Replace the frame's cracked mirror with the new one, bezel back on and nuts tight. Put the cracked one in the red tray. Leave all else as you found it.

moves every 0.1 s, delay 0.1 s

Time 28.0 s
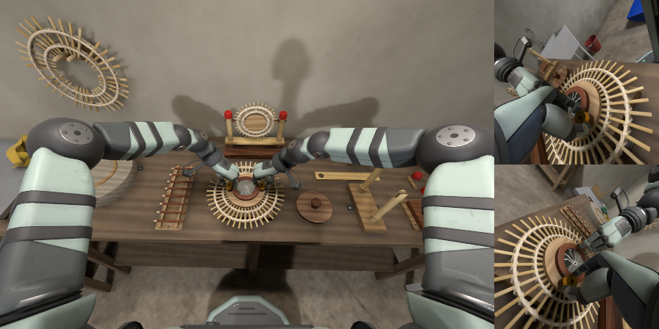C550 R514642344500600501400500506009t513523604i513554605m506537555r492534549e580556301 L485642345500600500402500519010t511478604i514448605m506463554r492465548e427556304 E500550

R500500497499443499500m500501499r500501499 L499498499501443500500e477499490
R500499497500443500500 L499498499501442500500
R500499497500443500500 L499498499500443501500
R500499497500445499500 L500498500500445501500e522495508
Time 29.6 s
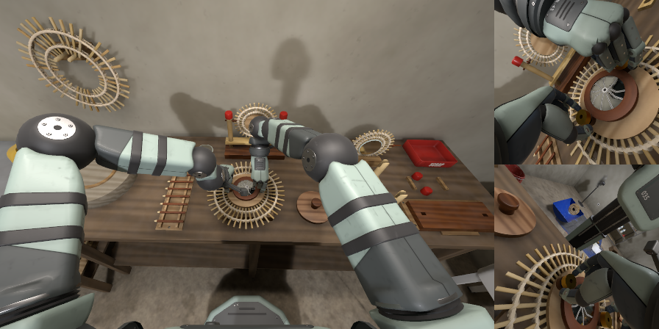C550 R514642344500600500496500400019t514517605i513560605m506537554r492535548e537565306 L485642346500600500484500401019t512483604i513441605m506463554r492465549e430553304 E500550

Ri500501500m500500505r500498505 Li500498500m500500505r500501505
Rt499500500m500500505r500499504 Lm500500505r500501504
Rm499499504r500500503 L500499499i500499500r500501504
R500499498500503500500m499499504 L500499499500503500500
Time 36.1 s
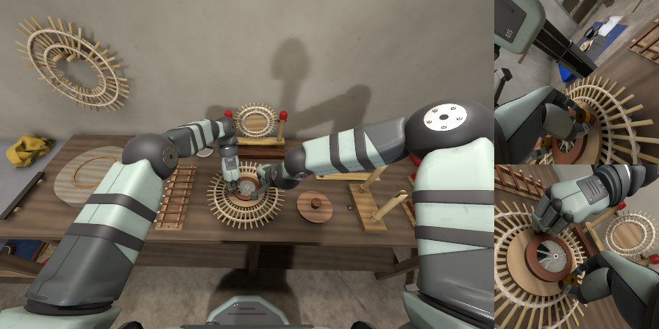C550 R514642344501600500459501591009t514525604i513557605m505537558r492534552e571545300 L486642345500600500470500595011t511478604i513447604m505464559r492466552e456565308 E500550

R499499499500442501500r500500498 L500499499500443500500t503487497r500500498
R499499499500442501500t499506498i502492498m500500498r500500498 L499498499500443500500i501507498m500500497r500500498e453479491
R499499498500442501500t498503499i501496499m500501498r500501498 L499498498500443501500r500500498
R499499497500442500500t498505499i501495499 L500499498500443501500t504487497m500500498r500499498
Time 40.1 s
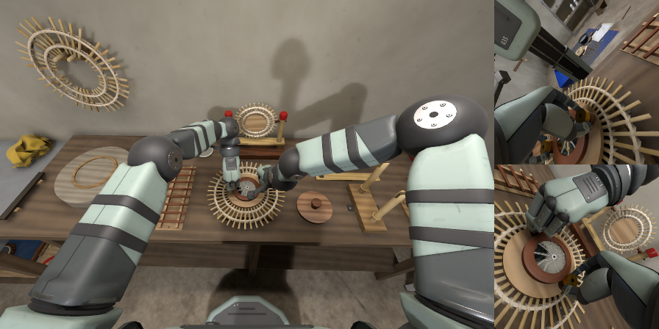C551 R514642343500600500468501595009t514525604i513556605m506537558r491534553e566544301 L486642345500600500480500598010t512478604i514447605m505464558r492466552e459568307 E500550

R499499499500445500500t499505499i501494499m500500497r500500498 L500499499500445501500t503486496i500509497r500500498
R499499498500442500500t499506498i501492498r500500498e517512499 L499498499500443500500
R499499499500442501500t499508498i501491498m500500498r500500498 L499498499500443500500t504487497m500500498r500500498e451479491
R499499499500442501500t499504499i501495499m500500498r500501498 L500498499500443500500
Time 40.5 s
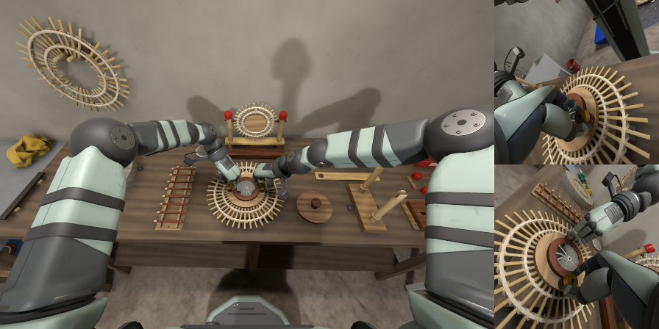C550 R514642344501600500406501535009t514524604i513556605m506537555r492534550e577548300 L485642346500600500411500545010t511478604i513447605m505464555r492466550e437555306 E500550

R499499498500442500500i501496499 L500498499500443500500
R499499498500442500500t499506499i501495499r500501499 L499498499500443500500t505486496m500499499r500499498
R499499497500442500500t499508498i501494498r500501499 L499498499500443501500
R500499497500443500500t499510497i501493498 L500498499500443501500
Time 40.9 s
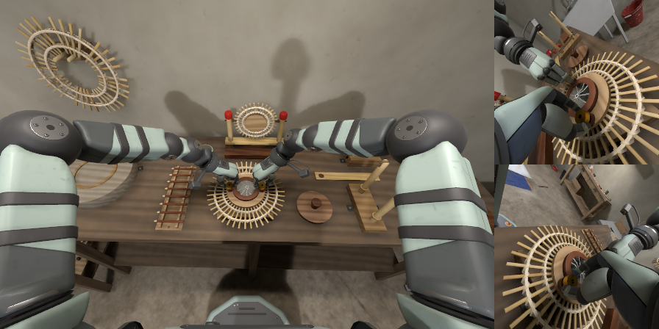C550 R514642344500600501407501462010t514523604i513556605m506537554r491535549e568552304 L485642346500600499403500474010t511477604i513447605m505463553r492466548e425550301 E500550

R500499497499443500500t499511497i501492498m500501499r500501499 L500498498501443501500
R500499497499443499500t499512497i501491498 L500498498501444501500t504487497r500499499e519493503
R500499496500445499500r500500499 L500498499501446501500
R499499496500455500500t499507498i501494498 L500498499501455500500t502493498i501507498r500499500
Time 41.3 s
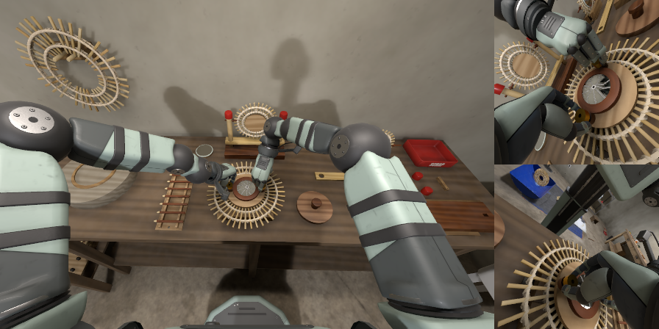C551 R514641344500600500464501407010t514524604i513555605m506538553r491536548e549561307 L485642345500600499453499412010t512477604i513446605m505463553r492465547e426546299 E500550

R499499496499474500500t500501500i500499500r500500501 L501498499501474500500t500499500i500501500r500501501
R500499496500491499500t500499500i500501500m500499501r500500501 Lt499501500i500499500
L501498499500498501500
Rt499500500i500502500 Lt500501500i500499500
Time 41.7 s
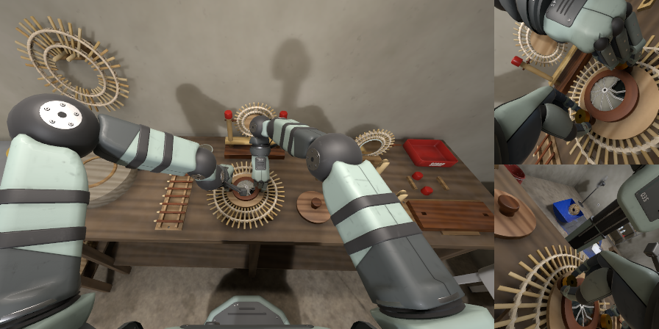C550 R514641343500600500497500400012t514521605i513555605m506538553r491536548e539566306 L485642346501600500484500401012t512478604i513444605m505463553r492465548e436544301 E500550

R500500498i500502500 Li500499500
Rt499498499i500504500 Lt500504500i500496500
Ri500502500 L500500499
Lm500500502r500500501
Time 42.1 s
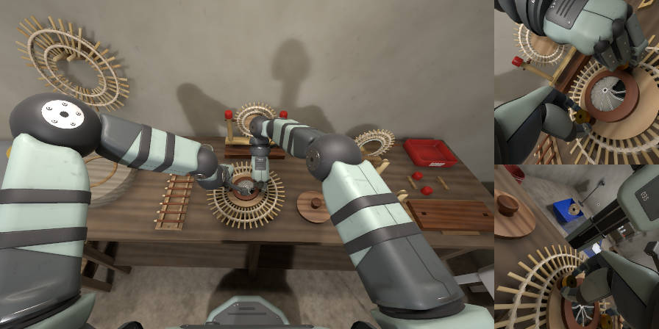C550 R514641343501600500496500400016t514520604i513559605m506537554r491536548e539566307 L485642346500600500484500401017t512481604i512441605m505463553r492465548e437544302 E500550

R500499498500501500500t500498500i500501500m500500501r500499501 L500500499500501500500t501501500i500498500m500500505r500501504
R500499498500516500500t499499500m500500504r500499504 L500500499500516500500t501501500r500501505
R501499498500536500500i500502500m500500505r500499504 L500500499500535500500m500500505r500501505
R501499499500549501500t499499500m500500505r500499505 L500499500500548499500i500499500m500500504r500500504
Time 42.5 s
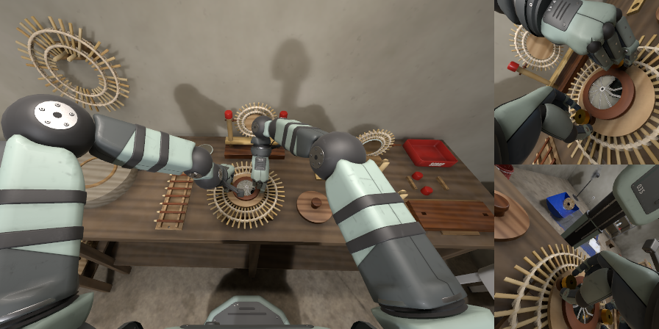C550 R514641343501600500481500402017t513518604i513560605m506537556r492535550e541565307 L485642346500600500469499405019t512482604i512439605m505463558r492466552e435544301 E500550

R500499499501554501500m500500505r500499504 L500498500500555499500m500501504e469512496
R500499499501556500500 L501499500500557499500m500500502
R501499499500557500500e549482492 L502499499500558499500m500500501r500500501
R501500499500557501500 L502500499500557499500m500500501
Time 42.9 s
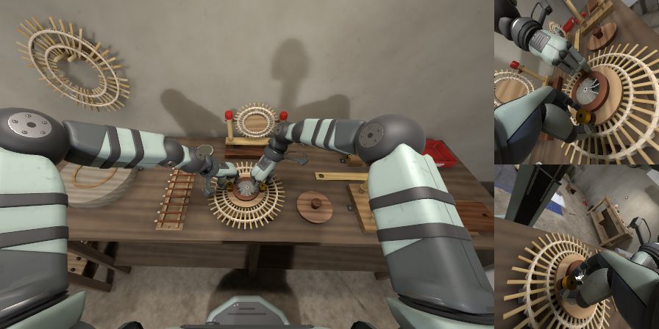C550 R514642343501600500417501445019t513517604i513561605m506537561r492534555e558556306 L485642346500600500411499455019t512483604i513438605m505463562r492466555e423548300 E500550

R501499499501557501500 L502499499500557499500
R500499499501556500500t500503500i500498500 L501499497500557499500t500497500i500503500
R500499499501557500500t500504500i500496500 L500500496500557499500t500495500i500505500
R500499500501557500500 L499500497500557499500
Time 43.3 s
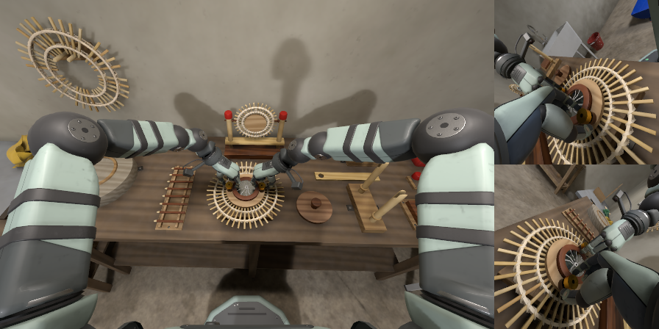C550 R514642343501600500403501524017t513519604i513560605m506537562r492534555e575549301 L485642346500600501407500536018t512482604i513439605m505464562r492466555e432553304 E500550

R500499500501557500500t500503500i500496500e496494499 L499500497500557499500t500496500i500505500
R501499500501555500500t500503500i500501500 L500499497500555500500t500499500i500502500
R501499499501553500500 L500499497500552500500t500496499i500504499m500500499
R501499500501545500500t500499500i500499500 L500499497500544500500t500492498i501508498m500500498r500500498
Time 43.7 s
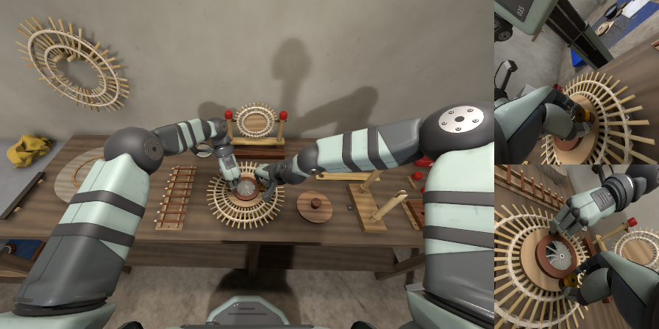C550 R514642343501600500451501587013t513522604i513559605m506537562r492534555e575546299 L486642346500600501462499593012t513478604i513444605m506464562r492466555e452563308 E500550

R499499500501527500500t500503499i500493499 L499499496500527500500t501489497i502511497m500500497
R499499499500505500500t500507499i501489498m500500497r500500498 L499499496500504501500t500493498i501507498m500500497r500500497
R500500498500479500500t501510498i502488497 L499499497500478501500t501492498i501508498m500500497
R500500498500460500500t501508498i502490497r500500498e531499493 L499499498500458501500t501490498i501508498m500500497r500500498
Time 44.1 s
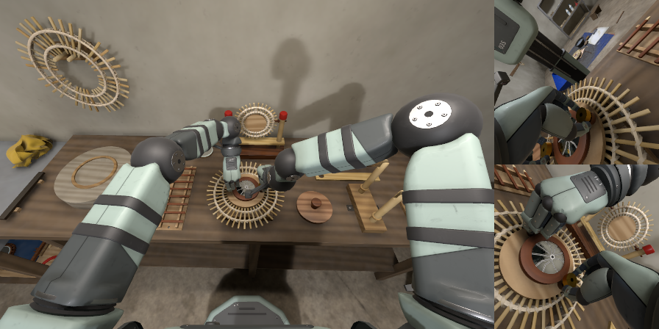C550 R514642344501600500476500597010t513524604i513557605m506537560r492534554e564544301 L486642345500600500489500599009t512477604i513447605m506463559r492466553e461569307 E500550

R499499498500449500500t501509498i502488497m500500497r500500498 L499498498500447500500t503488497i502509498r500500498
R498499498499444500500i501487497r500500498 L498498498500444500500t504487497m500500497r500500498
R498499498499442500500m500500497r500500498 L498498498499441500500i501508498r500500498
R499499497500442501500t501510497m500500497r500500498 L498498498499441500500m500500498r500500498e452480490
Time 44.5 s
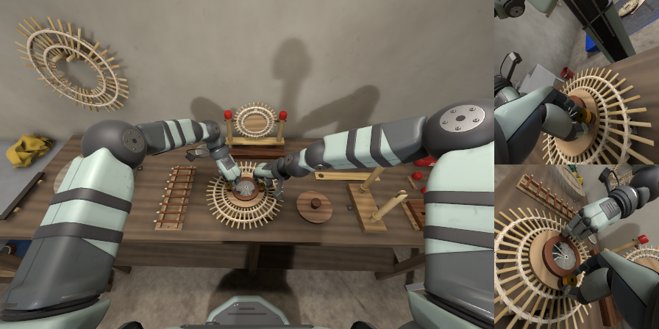C551 R514642344501600500416501555010t513524604i513556605m506537557r492534552e575545299 L485642346500600501425499566009t510477604i514448605m506463556r492466550e445559307 E500550

R499499497500442501500t501508497i502490497r500500498 L498498497499441501500t506488497m500500498r500499498
R499499496500442500500t501510497i502490497m500500498r500500498 L499498497500442501500t506487497e460487486
R500499496500443500500t501511497i502489497m500501498r500501498 L500498496500442500500
R500499496500442500500t501508498i501494498r500501498 L500498496500441500500t506488497i501508497m500499499r500499499
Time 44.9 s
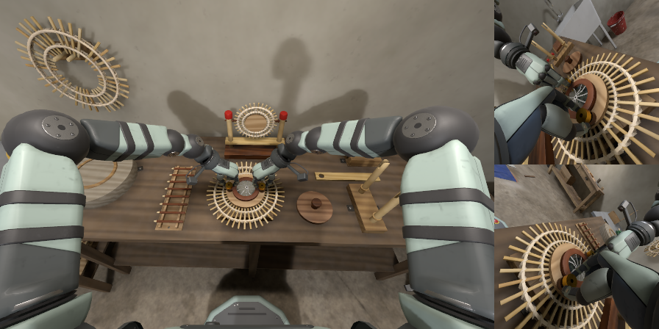C551 R514642344500600501403500475010t513523604i513555605m506537554r492534549e569550302 L485642346499600500401499488009t510477604i513447605m506463554r492466548e428551302 E500550

R501499496500442500500t501509498i501493498 L500498496500442500500
R501499496499443499500t501511498i501492498r500501499 L501498496500442500500
R501499496499445499500t501512497i501490498r500501499 L501498496500444500500
R501499496500447499500t501511497i501491498 L502498497501446501500t506489497r500499499e539495509
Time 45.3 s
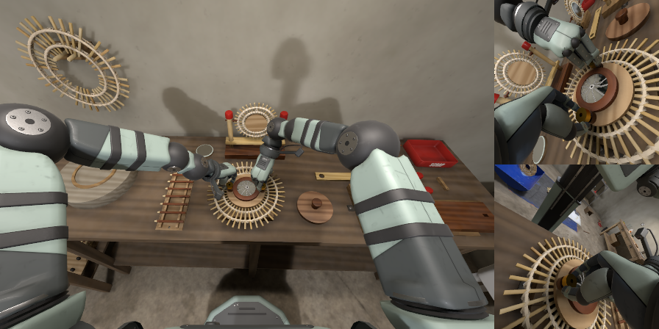C551 R514641344500600500454500411011t513523604i513555605m506538553r492535548e552559307 L485642346500600499442499418009t511476604i513446605m506462553r492465548e425546299 E500550

R502499496500462500500t500505499i501496499 L503497498501461501500t502495499i500504499
R501499497499482500500t500500499i500501500r500499501 L503497498501481500500t499500500i500499500r500501500
Rt499500500 Lt499501500r500501501
R501500497t499500500i500502500 Lt500501500
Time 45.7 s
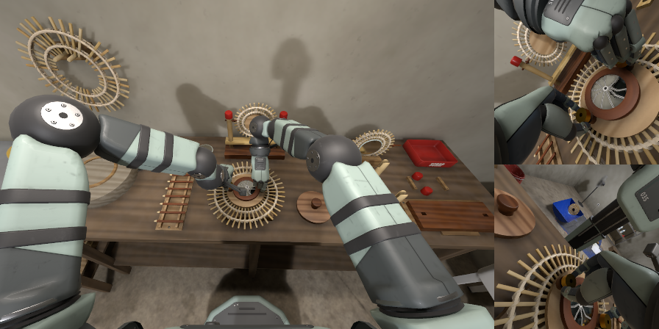C550 R514641344500600500497500400013t513521604i513555605m506538553r492535547e540567307 L485642346500600499483499401011t510477604i513445605m506462553r492465547e436545302 E500550

Rt499500500 Lt501501500i500499500
Rt500499500i500503500 Lt501502500i500498500
Rt500498500i500503500 Lt501505500i500496500
Lt501505500
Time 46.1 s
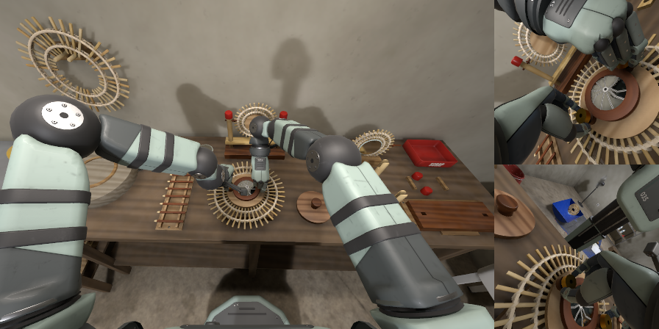C550 R514642343500600500496500400016t513519604i513557605m506538553r492535548e540567307 L485642346500600500483500401014t510479604i512443605m506462553r492465548e436545302 E500550

Lt501503500m500501502r500500501
R500499498501502500500 L500499499500502500500t501501500i500498500m500500505r500501504
R501499498501518500500i500501500m500499504r500499503 L500499499500518500500t501500500m500501506r500501505
R501499498500537500500m500499506r500499504 L500500499500536500500t501500500m500501506r500501505
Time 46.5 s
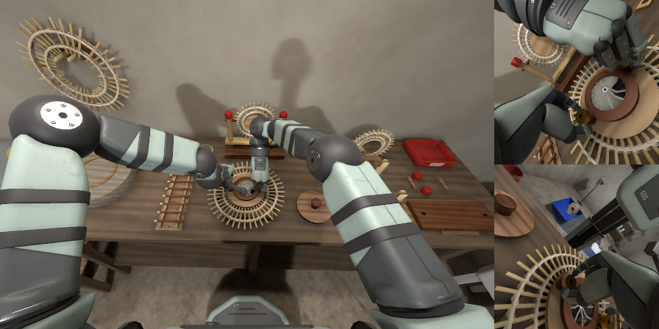C550 R514642343500600500493500400018t513518605i513559605m506538553r492535548e540567307 L485642346500600499479499402019t511482604i512440605m506463556r492466550e436545302 E500550

R500499499500549500500i500501500r500499505 L500499500500548499500m499500505r500500504
R500499499500554500500i500501500m499500505r500500504 L501499500500554499500
R501499499501557500500t500499500i500501500r500500503 L501499500500557498500i500499500
R501499499501557501500m500500503r500500502e547478491 L502499499500558498500t501500500m500500501
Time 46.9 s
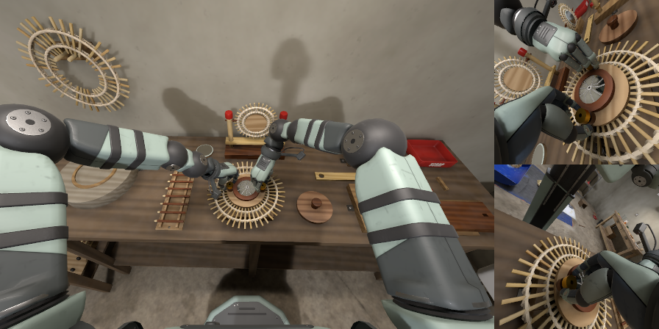C550 R514642343501600500428501430018t513518605i513560605m505537560r492534553e554558307 L485642346499600499421499439019t512483604i513439605m505463562r492466555e424547300 E500550

R501499499501557501500 L502499499501558499500
R501499499500556500500t500501500m500500502r500500501 L502499498501557499500i500499500
R500499499500557500500t500504500i500497500 L501500497500557499500t500497500i500503500
R500499500501557500500t500505500i500496500 L500500497499557500500t500496500i500504500
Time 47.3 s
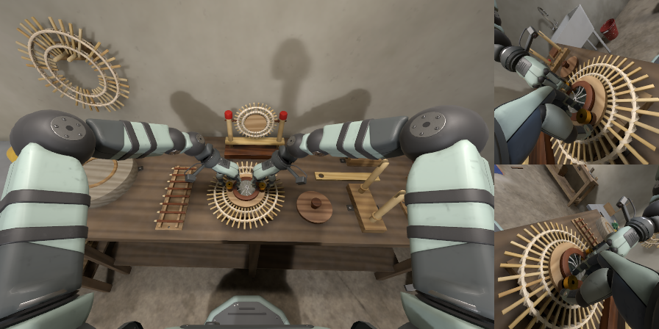C550 R514642343501600499400501506019t513518604i513561605m505537562r492534555e571549302 L485642347500600501402500518019t513483604i513438605m505464562r492466555e429551303 E500550

R500499500501556500500t500505500i500496500e509492494 L500500497500556500500t500496500
R501499499501557500500t500504500i500496500 L500500497500557499500t500497500i500504500
R501499499501555500500t500501500i500499500 L499499497500555499500t500497500i500504500
R501499500501553500500t500504499i500495499m500500499r500500499 L499499497500552500500t500502500i500504500
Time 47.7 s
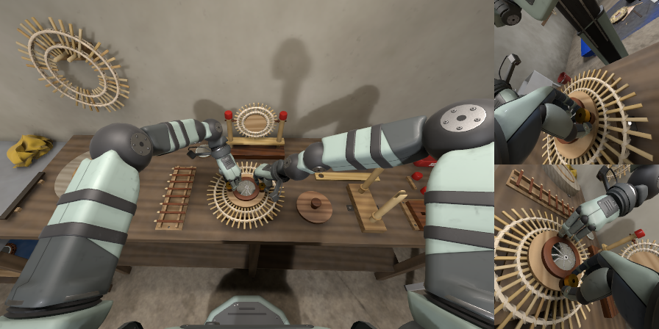C550 R514642343500600499444501583012t513523605i513559606m505537563r492534555e572543299 L486642346501600501456500590013t513479604i513443605m505464562r492466555e452564308 E500550

R501499500501543500500t500508498i501490498m500500497r500500497 L499499497500542500500t500499500i500501500
R501499500501525500500t500509497i501488497 L500499496500524500500t500496499i500504499m500500499
R501499499501503500500t500506498i501491498m500500497 L500499496500501501500t501489498i501509498m500500497r500500498
R501500499500477500500t500507498i501491498m500500497r500500498e525505498 L500499497500476501500t501487497i502511497
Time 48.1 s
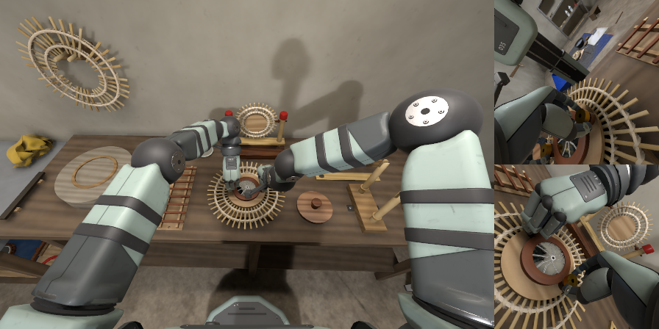C550 R514642343500600500479500598009t513525604i513557605m505537560r492534553e563542300 L486642345500600500491500600011t513478604i513446605m505464561r492466555e460569308 E500550

R502500499499458499500t501508498i501490497r500500498 L501499498500458501500m500500497r500500498
R501499499500448500500t500510497i501489497m500500497r500500498 L501499498500448501500t502486496i501510497m500500497r500500498
R500499499500444500500r500500498 L500498499500444500500i501509497r500500498
R500499499500441501500t499511497i502488497m500500497r500500498e512515503 L499498499500443500500t503487497m500500497r500500498e451477493
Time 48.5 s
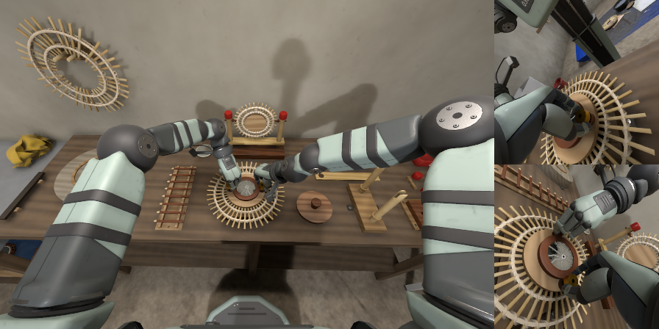C550 R514642343501600500429501571009t514525604i513556605m505537557r492534551e573543299 L485642345499600500437499578010t511477604i513447605m505463558r492466552e450562308 E500550

R499499499500441501500r500501498 L500498499500443500500r500500498
R499499499500442501500 L500498499500444501500
R499499498500442501500m500501498r500501498 L500498499500444500500t504486497m500500498r500500498
R499499498500442500500 L499498499501443500500
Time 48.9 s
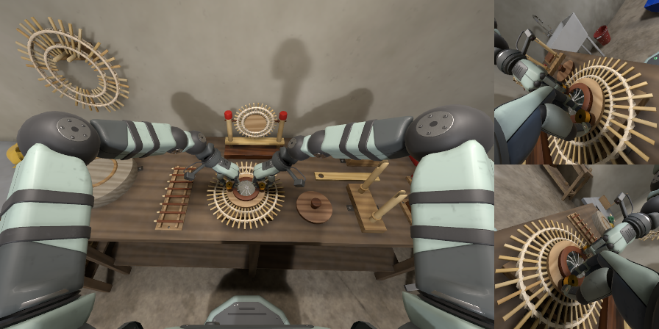C550 R514642343501600500400501493009t514524604i513555605m505537554r492535548e573548301 L485642346499600500400499505010t511478604i514447604m505463555r492466550e430552303 E500550

R499499498500442500500 L500498499501443500500
R499499498500442500500 L500498499500443501500m500499499r500499498
R499499497500442500500i501491498r500501500 L500498499500443501500e512493501
R499499497500445500500 L500499499501445501500
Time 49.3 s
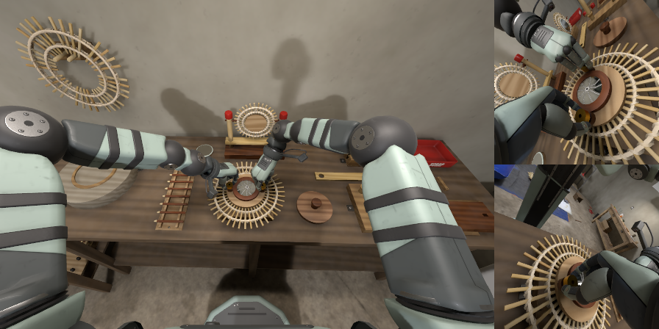C550 R514641343500600501438501421010t514523604i514554605m505538553r492535547e556557306 L485642346500600499429499430010t512476604i514446605m505463554r492465548e423547299 E500550

R499499497499448500500t499510497i500493498 L500498499501449501500t504489497i501509498r500499499
R499499497499464500500t499504499i500497499 L501498500501465500500t501496499i500504499r499500500
R499499496500483500500t499500500i500500499r500499500 L501498500501483500500t499500500i500501500r500500501
Ri501501500 Lt499501500i500499500
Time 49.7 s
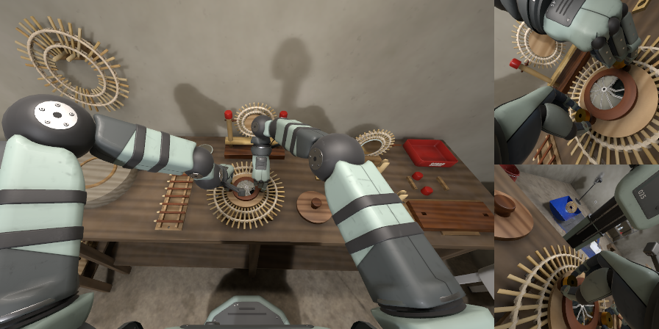C551 R514641343500600500496500400012t515522604i513554605m505538553r492536547e540566307 L485642346501600500483500401011t511478605i513445605m505463553r491465547e436544301 E500550

Rt499500500 L501499499
Ri500502500 Lt500501500i500499500
R499500498t499500499i500503500 Lt500502500i500498500
Rt499498499i500504500 Lt501504500i500496500
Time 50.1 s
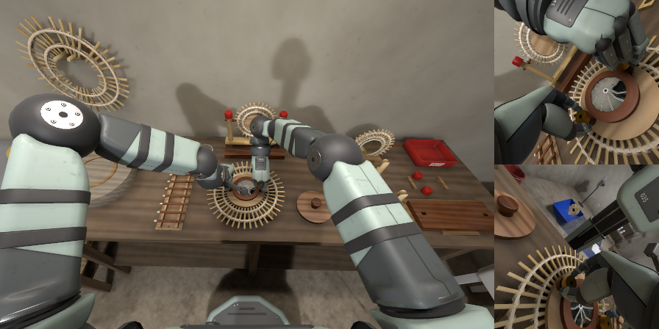C550 R514641343500600500496500400015t515520605i514556605m505538553r492535547e540566307 L485641346500600500484500401014t511479605i513444605m505463553r492465548e437544302 E500550

Li500497500
Lt501503500m500501503r500501502
R501499498500503499500 L500500499500503500500i500499500m500500505r500501504
R501499498500520500500i499501500m500499504r500499503 L500500499500520500500i500498500m500500505r500501505
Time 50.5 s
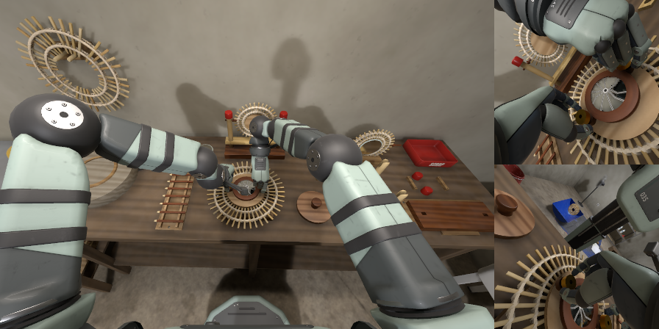C550 R514641343500600500495500400018t514518604i514559605m505538553r492535547e540567307 L485642346500600500482500402018t512483605i513441605m505463556r492465550e436544302 E500550

R500500499501539500500t499500500r500499504 L499499499500538500500i499498500m500500505r500501505
R500499499501550500500m500499504 L499498499500550500500m500500504
R500499498500555500500i500501500m500500504r500500504 L501499500500555499500m500500503r500500502e473513497
R501499499500556501500m500500504r500500504 L502499500500557498500
